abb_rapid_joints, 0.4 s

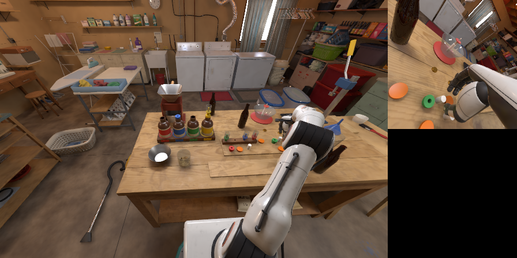R joints 43 48 63 0 35 -41, 679 -543 92, -7 -19 -98, 93 -36 0, 35, tips 22 38 176, 34 94 178, 9 95 178, -14 57 93, -30 55 85. Torso joints 573. Base. Camera 26 150 748, 75 -4 -66, -5 -100 0
MoveAbsJ [42.8,48.3,63.4,-0.3,34.9,-40.5], vmax, fine, tool0;
g_MoveTo 35.1;
Set_thumb [21.7,38.2,176.2];
Set_index [34.1,94.2,177.8];
Set_middle [8.8,94.9,177.8];
Set_ring [-13.7,57.0,93.4];
Set_little [-29.9,55.3,84.9];
Set_torso [573.3];
Set_base [0.0,0.0,0.0];

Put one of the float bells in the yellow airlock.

MoveAbsJ [42.6,48.1,63.9,-0.4,34.6,-40.2], vmax, fine, tool0;
g_MoveTo 34.7;
Set_thumb [21.5,38.5,176.2];
Set_middle [8.8,94.9,177.7];
Set_ring [-13.8,56.4,93.4];
Set_little [-29.5,55.2,84.9];
